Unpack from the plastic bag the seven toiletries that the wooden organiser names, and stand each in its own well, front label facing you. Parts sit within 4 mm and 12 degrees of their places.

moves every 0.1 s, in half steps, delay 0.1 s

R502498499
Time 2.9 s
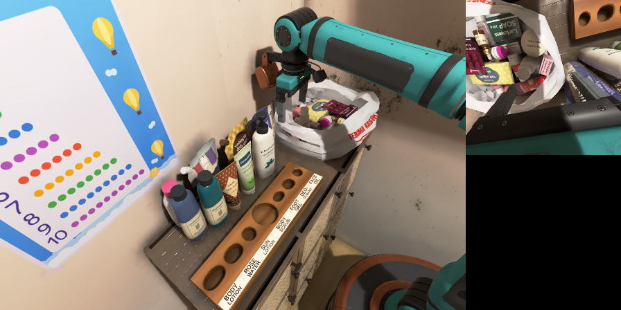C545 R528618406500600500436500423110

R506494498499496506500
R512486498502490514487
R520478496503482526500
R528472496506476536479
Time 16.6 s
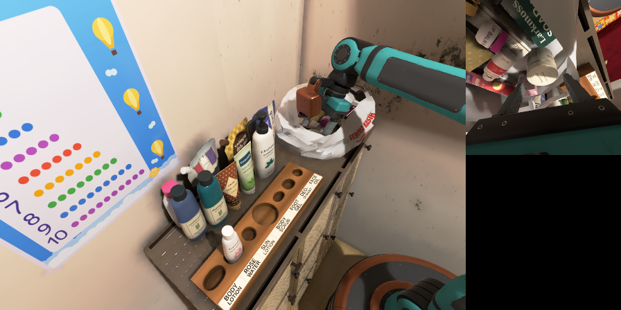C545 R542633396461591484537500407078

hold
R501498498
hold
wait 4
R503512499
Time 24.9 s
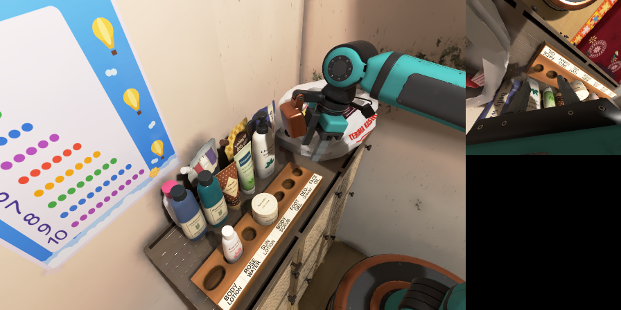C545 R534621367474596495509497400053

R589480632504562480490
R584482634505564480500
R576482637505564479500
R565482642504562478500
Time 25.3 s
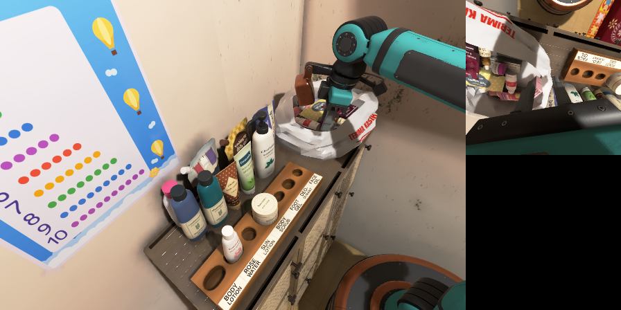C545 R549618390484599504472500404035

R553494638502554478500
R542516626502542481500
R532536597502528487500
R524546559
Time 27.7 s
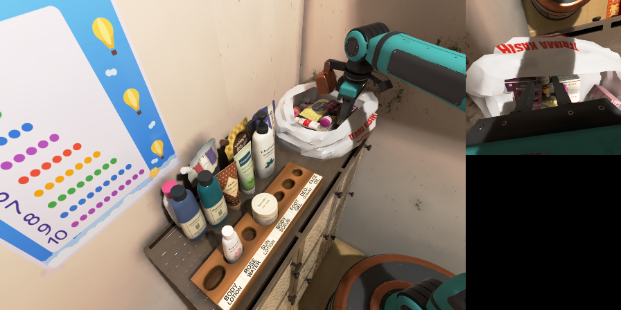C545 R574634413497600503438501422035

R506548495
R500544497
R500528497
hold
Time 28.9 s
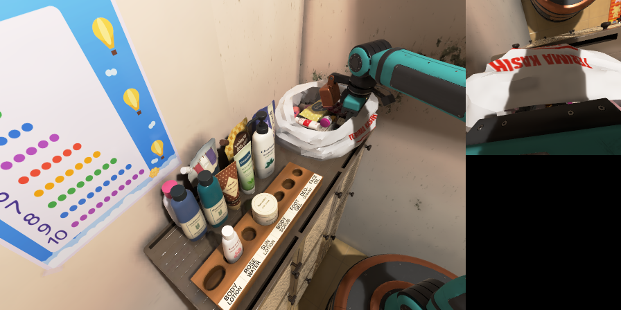C545 R577644412497600503438501422024

R531492465486500498500
R537492460482500496500
R530496466485500497500
R519498479
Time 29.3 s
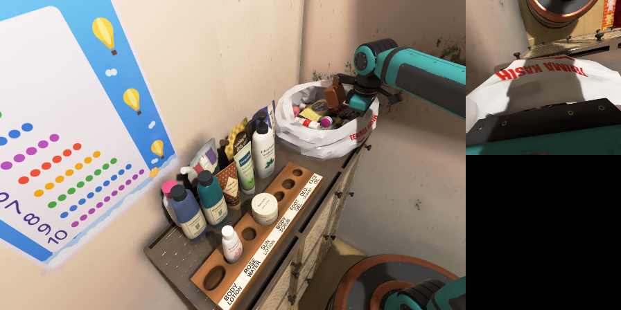C545 R581643407498600496438496422024

R507498489494500499510
R502496496497500500505
hold
hold
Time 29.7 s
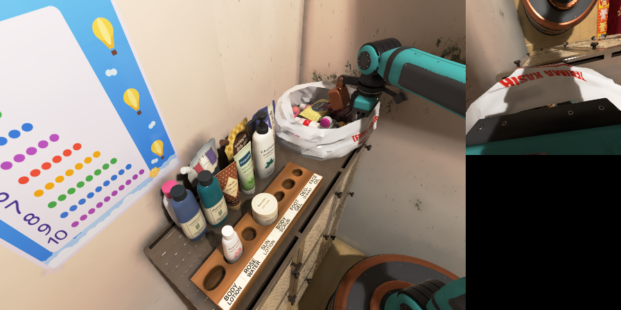C545 R583643405499600492438493422029

hold
hold
R497500503502500496500
R489500509502500490500
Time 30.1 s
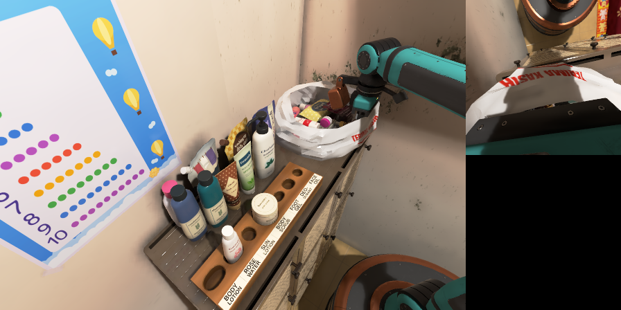C545 R583643405499600491438493422029

R481500515501500486500
R477500519501502486500
R474500519501500489500
R476498518502500493500
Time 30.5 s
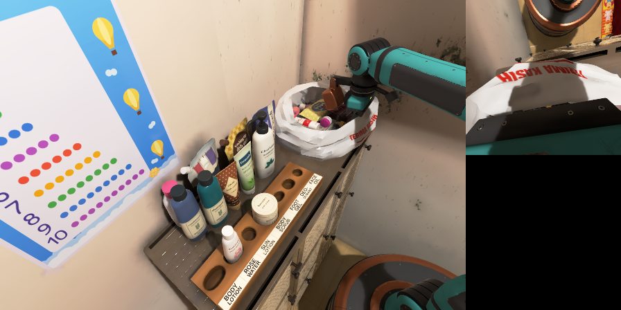C545 R580643408506600492437498422029

R479498515
hold
hold
hold
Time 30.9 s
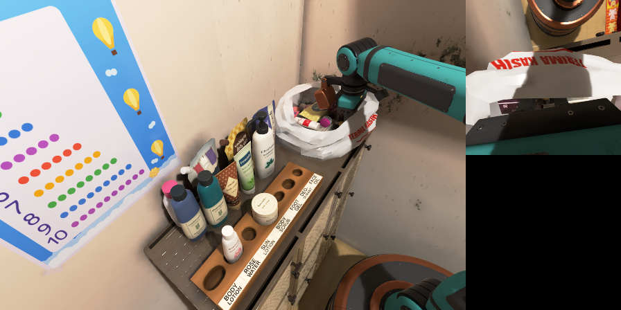C545 R577643411509599493437500422029

R500498497500500500471
hold
hold
hold
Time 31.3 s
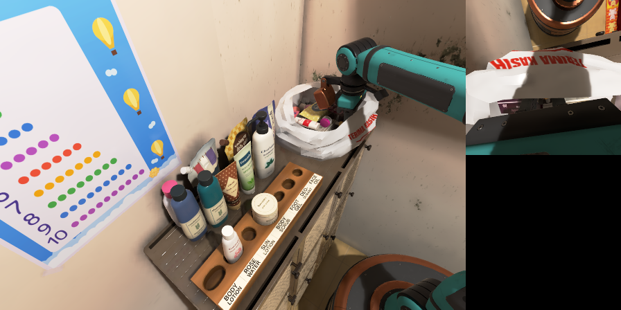C545 R577643411509599493437500422024

R500494497
R496474493
R490452490
R473432499
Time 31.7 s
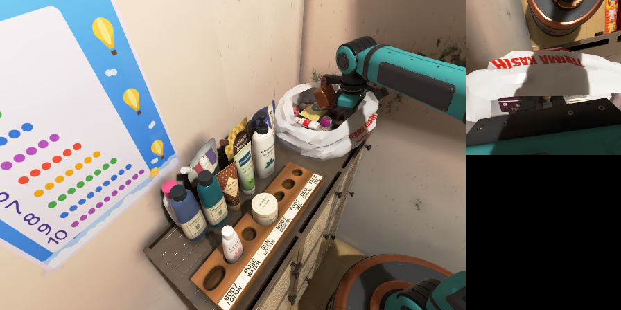C545 R576641410509599493437500422023

R456424513
R441424526
R437426531
R449430524
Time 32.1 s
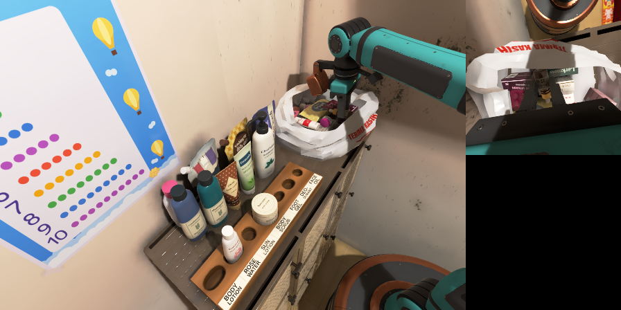C545 R568629413509599493437500422023

R469438513
R486458501
R494478499
hold
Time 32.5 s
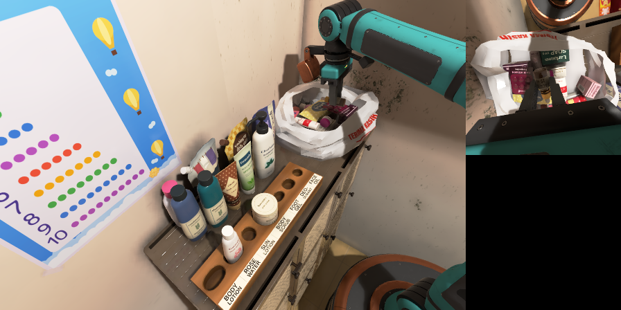C545 R563620415509599493437500422023

hold
hold
hold
R493492488506496511500
R482486478515492521500
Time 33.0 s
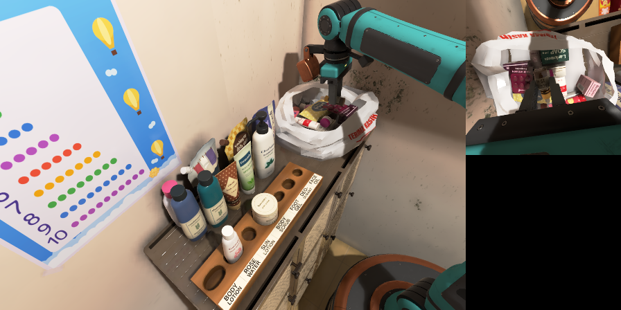C545 R563620416509599493437500422023

R470480463526486538500
R459476454535484551500
R450478445544482562500
R446478442548484567500
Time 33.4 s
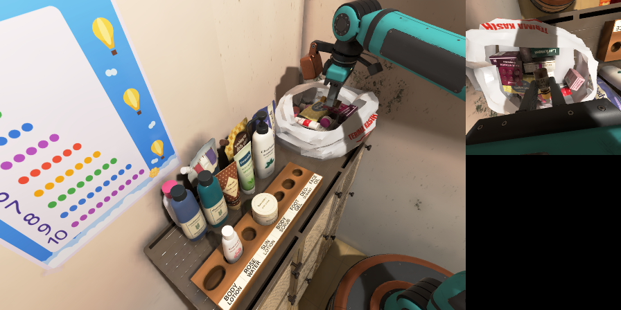C545 R557617410487599508444499417023

R446480440550488568500
R444480438551492570500
R442482434553496569500
R443486428553502570500
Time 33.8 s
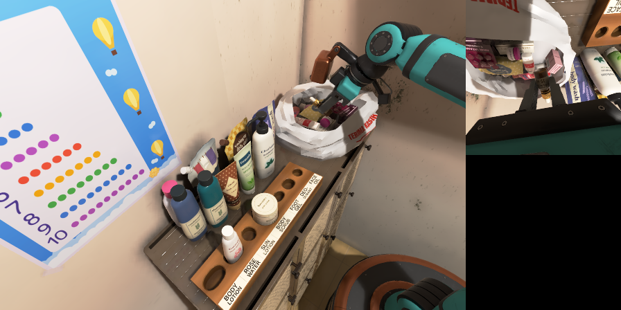C545 R547614400449580532450503413023

R444490421550504567500
R444494416547508564500
R448500416540510558500
R453504421533514553500
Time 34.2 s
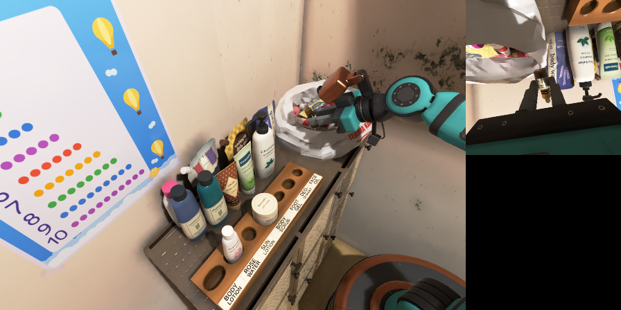C545 R537613387426543552446508416023

R463512431524518546500
R471518440516520537500
R477520451509518527500
R480520463504514517500
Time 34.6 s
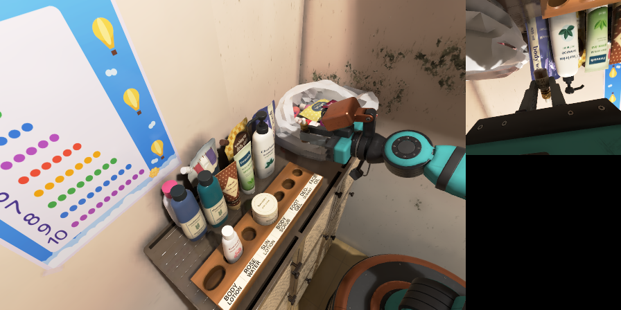C545 R530615376425515564436504423023

R485520471501510512500
R488522477499508506500
R489528478498508504500
R489542478
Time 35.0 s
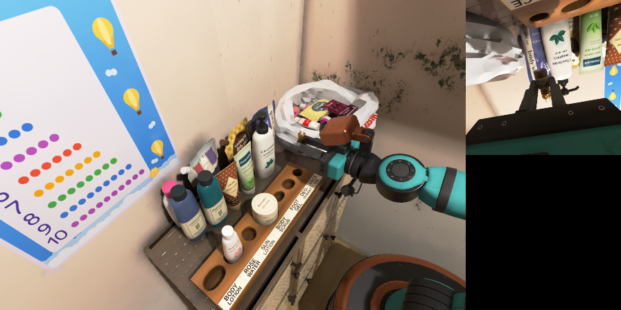C545 R528619371428510569431500428023

R488558479498504501500
R490564485
R494560489499502498500
R497550497
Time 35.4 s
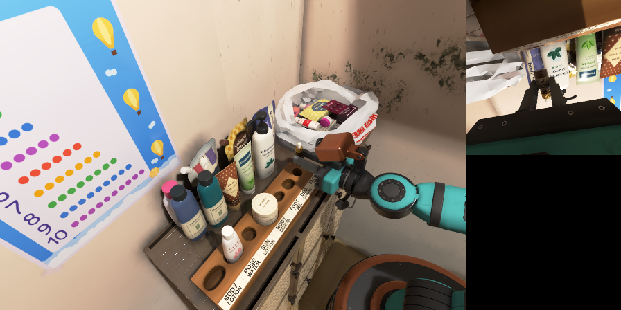C545 R526628368430510571429499430023

R499540498
R500534500
R500532500
R500534500
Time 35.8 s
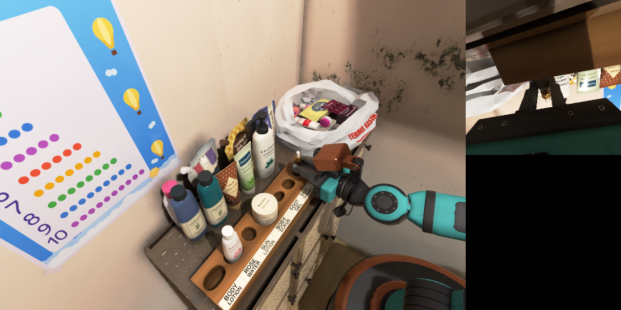C545 R526636367430510571429499430023

R500530500
R500520500
hold
hold
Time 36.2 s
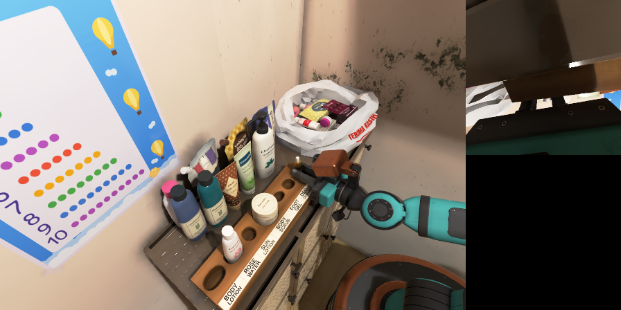C545 R526640367430510571429499430023

hold
hold
hold
hold
R500500500
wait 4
E490500
E468500
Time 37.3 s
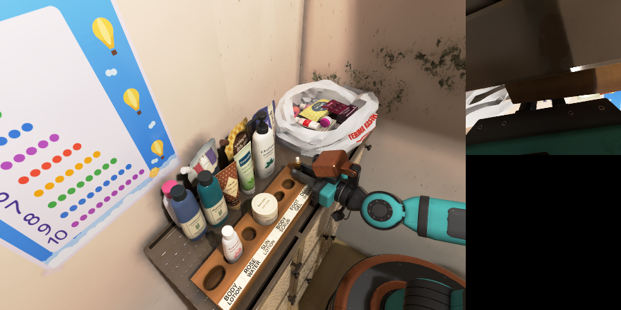C545 R526641368430510571429499430023

E438500
E406501
E378501
E357501
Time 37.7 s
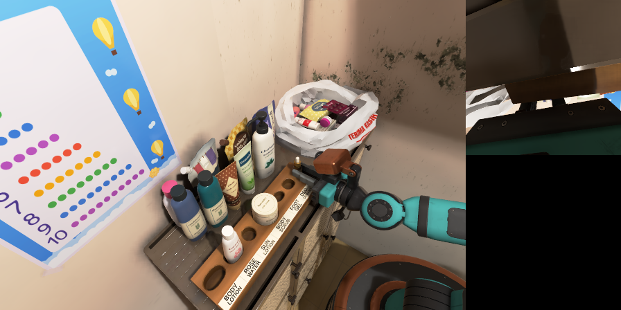C545 R526641368430510571429499430023

E345501
E341501
E346501
E360501
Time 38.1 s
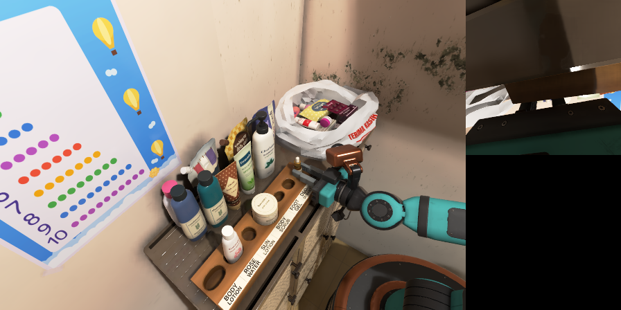C545 R526641368430510571429499430023

E382501
E411501
E445501
hold
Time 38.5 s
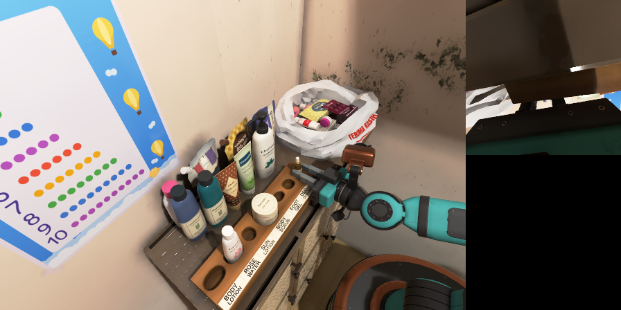C545 R526641368430510571429499430023

hold
hold
hold
hold
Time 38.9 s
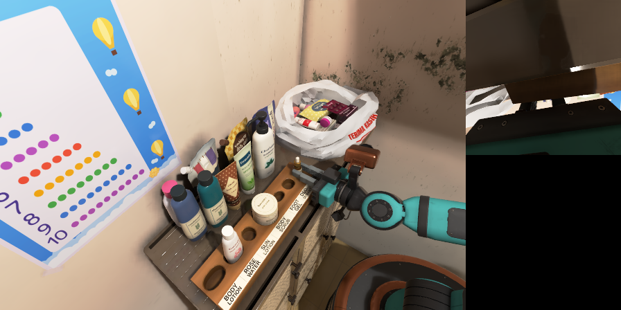C545 R526641368430510571429499430023

hold
R502498499500500500515
hold
hold
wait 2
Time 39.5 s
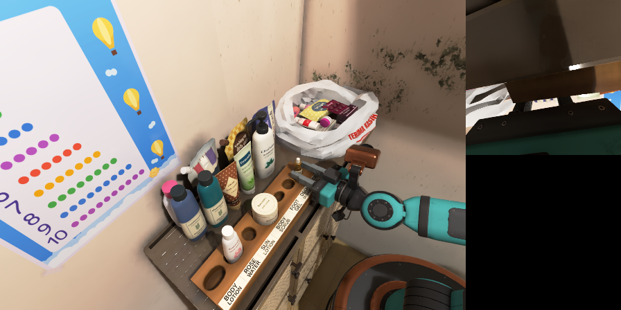C545 R526640367430510571429499430038

R511498488
R527494472
R540476460
R548456457500500503500
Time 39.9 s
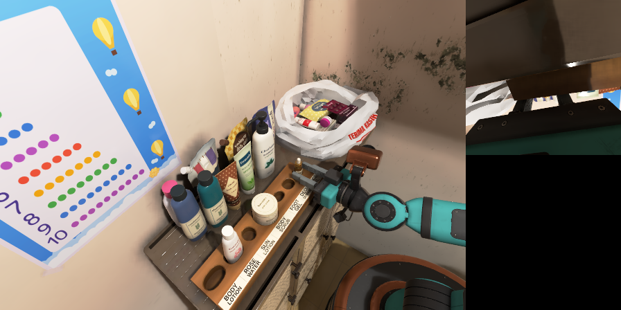C545 R527640366430511571429499430038

R545446481486500515500
R540448511471500528500
R527462525467500530500
R515480521474500523500
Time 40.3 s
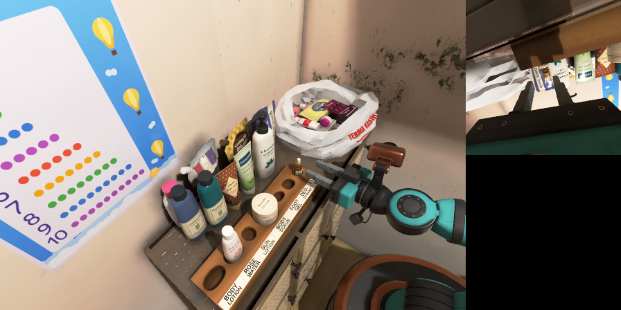C545 R535632362430510570429489430038

R506492513483502514500
R504496509487502509500
R503498508488500508500
R503498508488500508500
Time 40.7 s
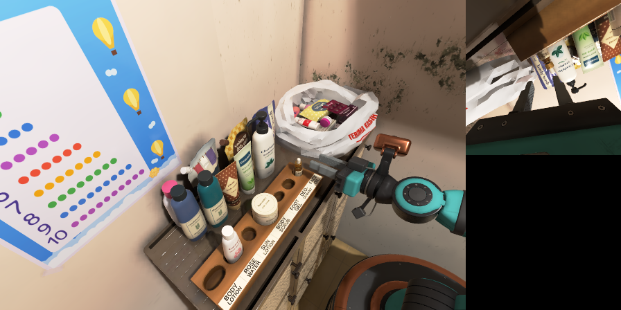C545 R537630365429511569431472433038

R503500508488500508500
R502498506487500509500
R502498506487500509500
R502496506488500508500
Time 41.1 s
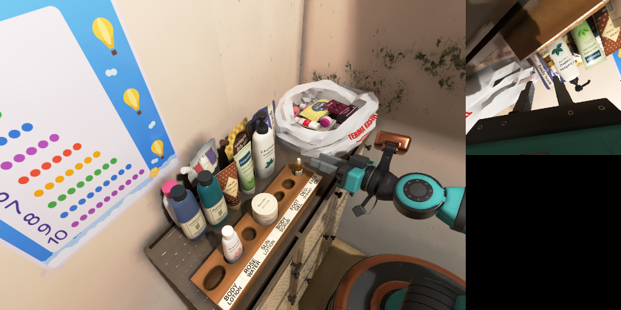C545 R538630366428513568433464435038

R502498506488498508500
R503498508488500508500
R504502509487500506500
R504500509487502506500
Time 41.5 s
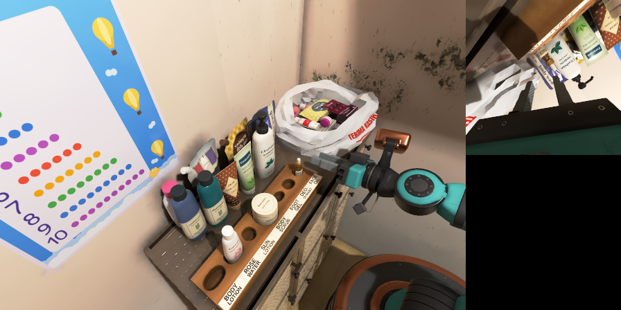C545 R538629367427515567435456438038

R503498508487500506500
R503496508487500506500
R503498508487500506500
R503500508487502506500
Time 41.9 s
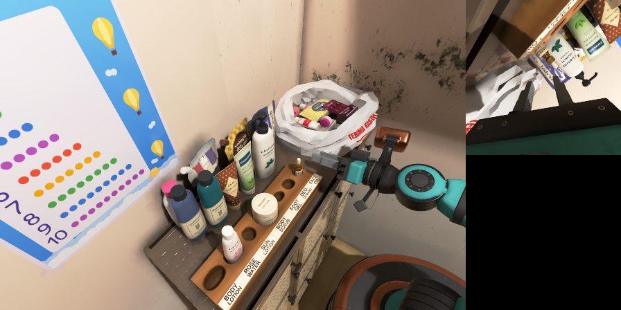C545 R539629368426517566437449442038

R504500509487502506500
R504498509487502506500
R503498508487502506500
R503498508487502506500
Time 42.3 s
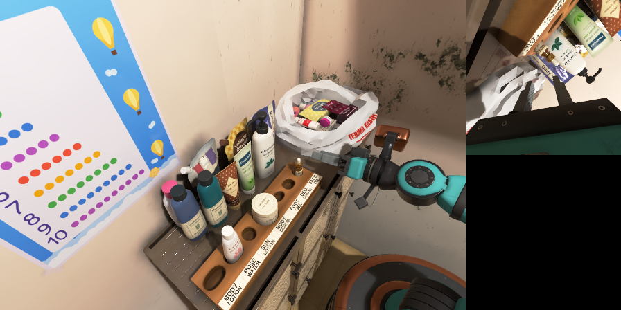C545 R539629369426519565438442447038

R504498509485502507496
R508498516472504511500
R513496527454506518496
R517494537439512520500
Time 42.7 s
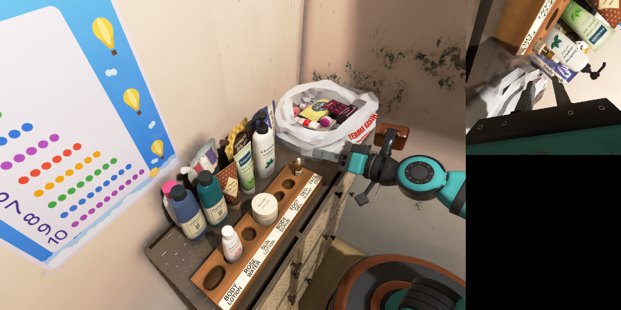C545 R540629371426522564441434454034

R520494542430516521500
R522494545427520519500
R525494548426524515497
R525494548427528513500
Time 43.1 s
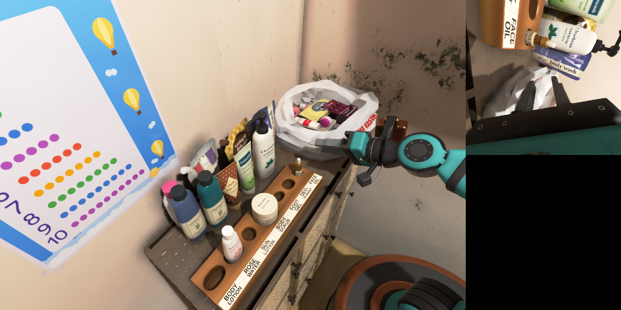C545 R543628377427536558448415487033

R526494548428532511500
R526494547430534508500
R527494547430536506497
R527494545431540502500
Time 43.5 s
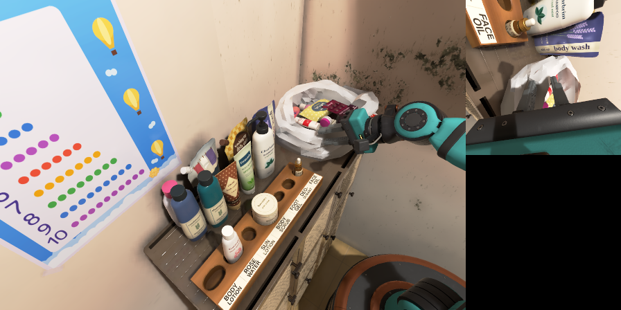C545 R547627385433554551457416533030

R526494543432542500500
R524494540435544499500
R524494538436548496500
R524494534440550491500
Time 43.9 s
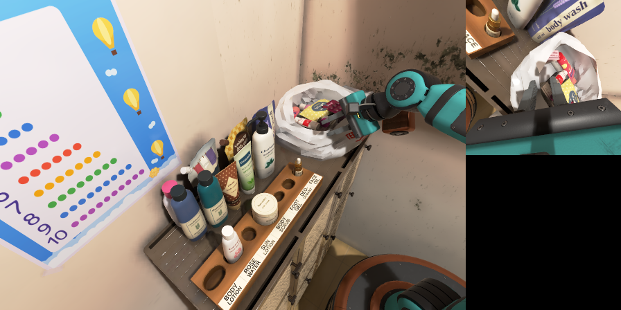C545 R551626393443572540471437572027

R522494531443552490496
R522494529447554487500
R521494527448556484500
R520494525451558481500
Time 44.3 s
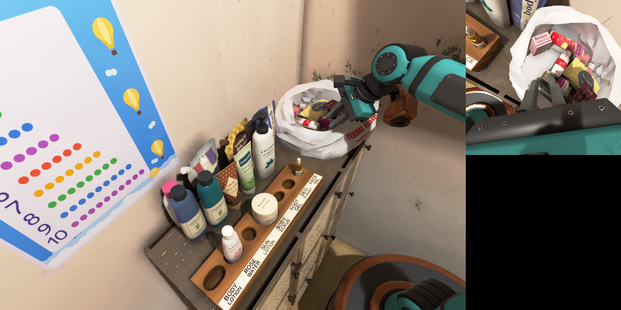C545 R555626399458587527495468595023

R520494523455560479500
R521494519460562476500
R521492519464564472500
R521494519467564469500
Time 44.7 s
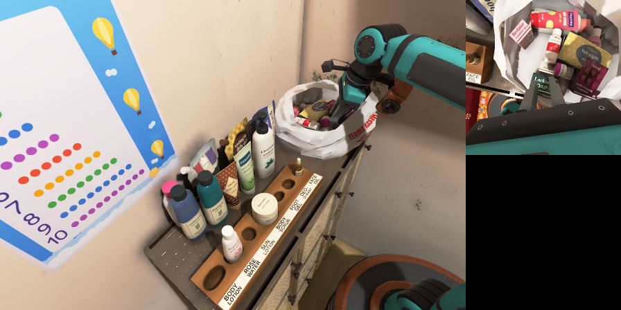C545 R559625403477596513528493596023

R521496523470564468500
R522510524476558472500
R522530525482546474500
R520556518490530483500
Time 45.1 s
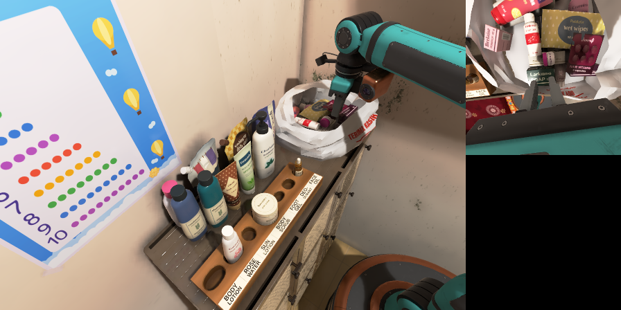C545 R563625407497600500561501579023

R516582509495514490504
R525582496
R540564486500500500508
R557538480
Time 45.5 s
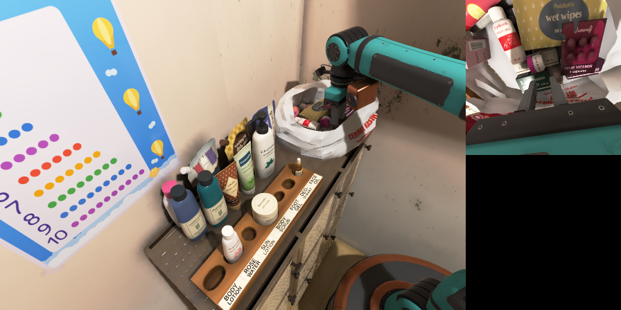C545 R566637410505600495571500570027

R568520476500500500505
R567510478
R559506481
R542502486
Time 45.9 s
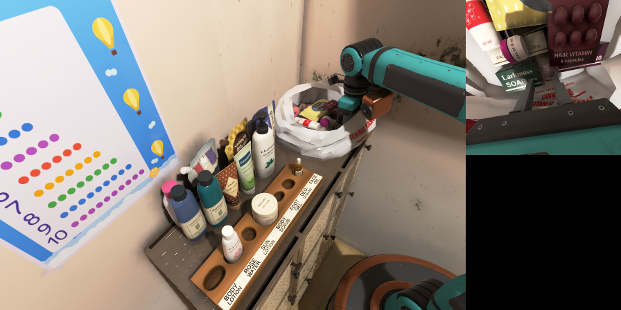C545 R577642406505600495571500570037

hold
R508498497
hold
hold
